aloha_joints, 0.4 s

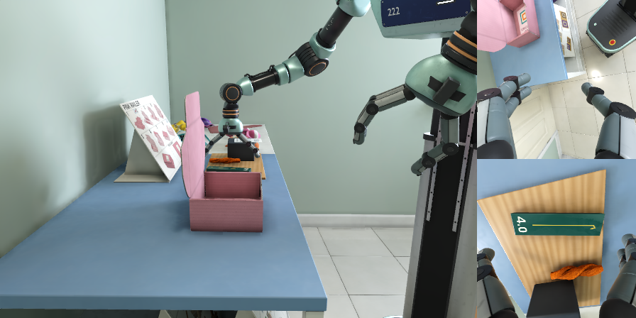R joints -9 49 76 52 -72 23, 352 -561 58, 0 0 -100, 83 -56 0, 126, tips 0 -98 129, 12 97 132, -12 97 132. L joints 1 34 117 64 -93 -24, 435 233 256, 16 -51 -85, -66 59 -47, 79, tips 0 48 145, 12 -48 146, -12 -48 146. Torso joints 852. Base. Camera 866 616 373, -41 -88 -24, -91 42 0
[0.009, 0.595, 2.041, 1.113, -1.627, -0.414, 0.63, 0.000, 0.048, 0.145, 0.012, -0.048, 0.146, -0.012, -0.048, 0.146, -0.157, 0.857, 1.322, 0.903, -1.252, 0.396, 1.00, 0.000, -0.098, 0.129, 0.012, 0.097, 0.132, -0.012, 0.097, 0.132, 0.852, 0.000, 0.000, 0.000]

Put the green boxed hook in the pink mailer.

[0.008, 0.596, 2.042, 1.114, -1.626, -0.413, 0.63, 0.000, 0.049, 0.145, 0.012, -0.048, 0.147, -0.012, -0.048, 0.146, -0.110, 0.813, 1.332, 0.848, -1.298, 0.472, 1.00, 0.000, -0.098, 0.129, 0.012, 0.097, 0.132, -0.012, 0.097, 0.132, 0.852, 0.000, 0.000, 0.001]
